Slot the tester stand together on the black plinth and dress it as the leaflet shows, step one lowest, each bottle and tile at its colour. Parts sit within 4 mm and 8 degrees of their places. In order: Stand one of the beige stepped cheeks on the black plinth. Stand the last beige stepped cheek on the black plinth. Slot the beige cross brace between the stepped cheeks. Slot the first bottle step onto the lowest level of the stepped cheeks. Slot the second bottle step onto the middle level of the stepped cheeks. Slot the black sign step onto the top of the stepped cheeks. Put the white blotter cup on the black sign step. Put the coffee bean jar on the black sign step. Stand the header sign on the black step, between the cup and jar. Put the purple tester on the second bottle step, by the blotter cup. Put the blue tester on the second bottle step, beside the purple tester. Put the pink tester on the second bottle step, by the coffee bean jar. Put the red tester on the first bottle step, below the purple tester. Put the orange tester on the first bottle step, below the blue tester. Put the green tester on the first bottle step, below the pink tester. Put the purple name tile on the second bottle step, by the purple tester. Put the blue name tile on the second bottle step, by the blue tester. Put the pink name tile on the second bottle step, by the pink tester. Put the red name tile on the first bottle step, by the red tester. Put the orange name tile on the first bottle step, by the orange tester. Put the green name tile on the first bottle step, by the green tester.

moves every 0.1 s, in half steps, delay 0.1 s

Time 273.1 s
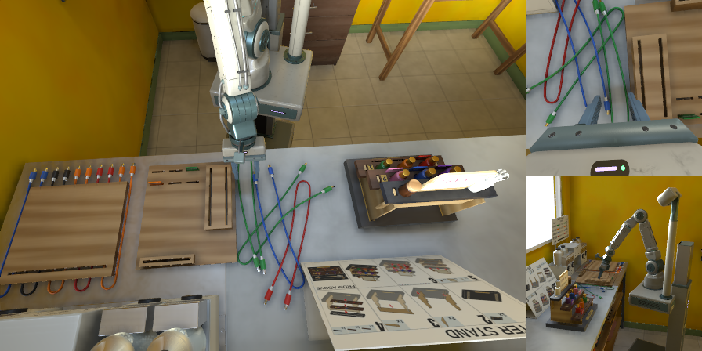C567 R485662320503594466400500493048e476538394

R381506504e425512516
R380504506e424514518
R380504506e424516520
R382506506e423520522
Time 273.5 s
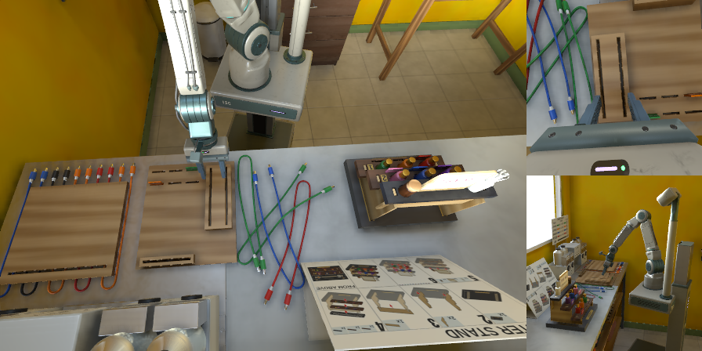C567 R460663321503594466400501493048e460540398

R380506506e425524524
R380506506e426528525
R382506506e428530526
R384506505e431534524
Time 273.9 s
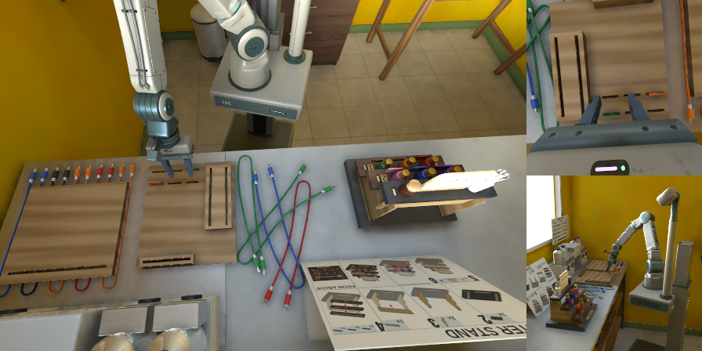C567 R436664322503594466400501493048e444546403

R393508505e436534519
R410514504e446534514
R442524500e463530500
R473530494e477522487
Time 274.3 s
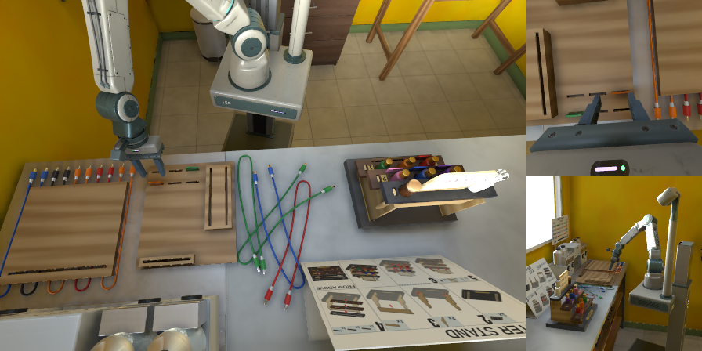C567 R417667322503594466400501493048e432553406

R493522496e491512487
Re498504493
hold
hold
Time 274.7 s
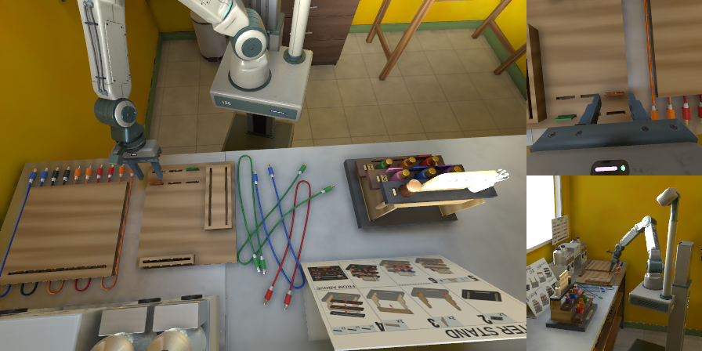C567 R416670322503594466400501493048e431555405

hold
R501508496498500501500
R502520492
R503530490
R500534492
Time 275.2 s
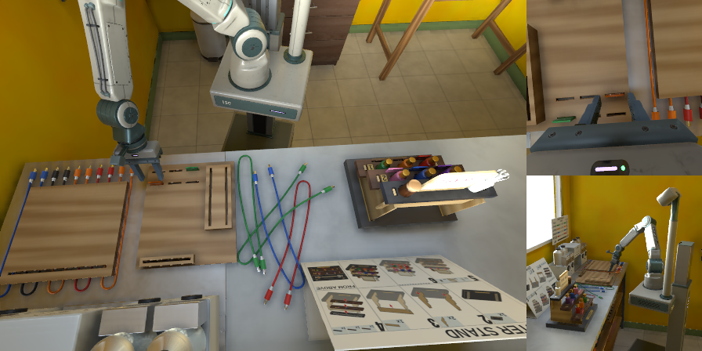C567 R416672321502594465400500493048e430556402

R502530494
R501522498
R501512498
hold
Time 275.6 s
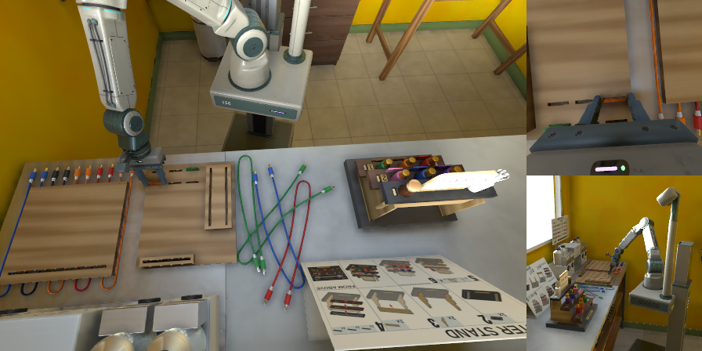C567 R417678320502594465400500493048e429559399

hold
R500500500498500499460
R500500500498500499460
R499500502500502500490
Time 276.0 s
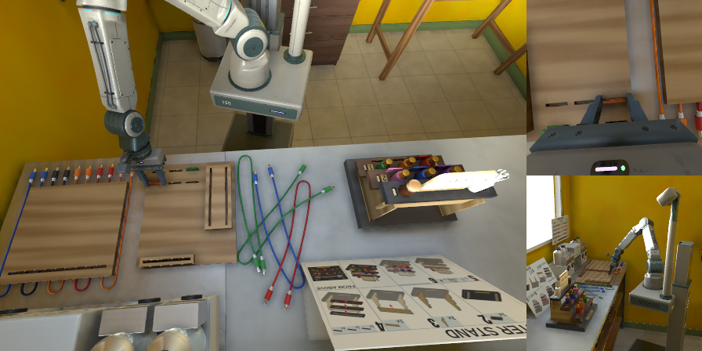C567 R416678320502593464400500493039e428559399

R500500500502502501490
R500500500500500500490
hold
hold
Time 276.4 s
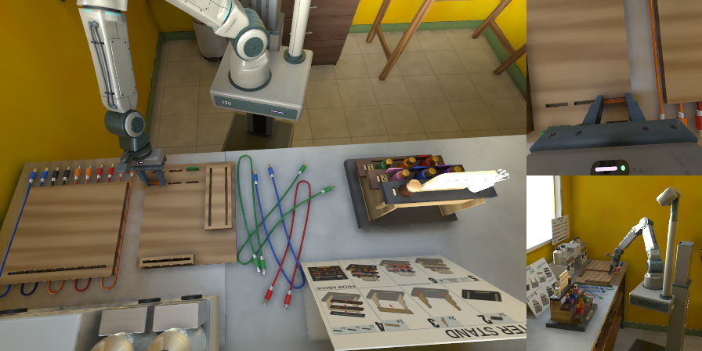C567 R416678320502593464400500494039e428559399

hold
hold
hold
R502482501
R506464500
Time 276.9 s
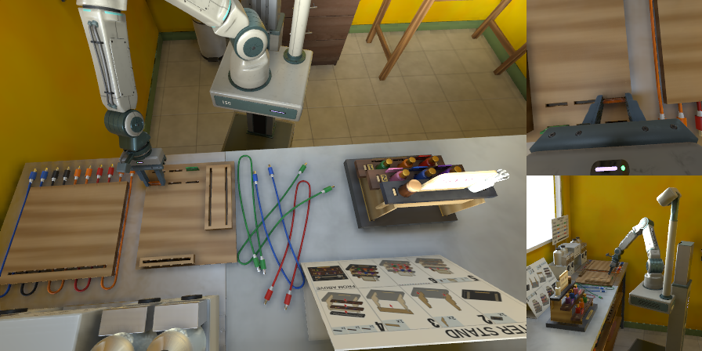C567 R416677320502593464400500494039e429558400

R529454500
R557458497
R588470498
R605480496
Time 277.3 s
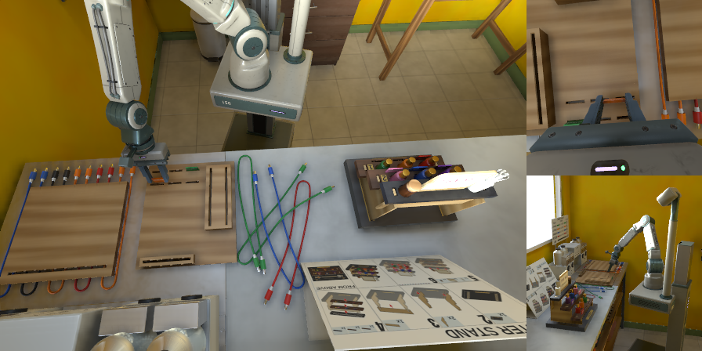C567 R427669320502593464400500494039e438551401

R614484495
R614484495
R613486497
R613486497
